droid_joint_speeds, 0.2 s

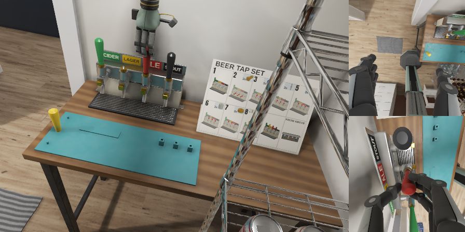R joints 101 35 -118 60 -76 18 -63, 652 -365 286, 0 0 -100, -100 3 0, 26, tips 0 -19 144, 23 12 144, 0 25 147, -23 11 144. L joints 143 19 -128 93 -72 48 -115, 536 144 543, 0 0 -100, 0 -100 0, 126, tips 0 76 145, 23 -74 147, 0 -74 147, -23 -74 147. Torso joints 898. Base. Camera -111 -552 671, 75 5 -66, 17 -98 12

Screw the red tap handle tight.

[0.12, -0.04, -0.25, 0.05, 0.11, 0.14, 2.07, 0.91, 0.000, 0.000, 0.000, 0.000, 0.000, 0.000, 0.000, 0.000, 0.000, 0.000, 0.000, 0.000, 0.01, -0.01, -0.01, -0.02, -0.01, 0.02, -0.02, 0.00, 0.000, 0.000, 0.000, 0.000, 0.000, 0.000, 0.000, 0.000, 0.000, 0.000, 0.000, 0.000, -0.009, 0.000, 0.000, 0.00]
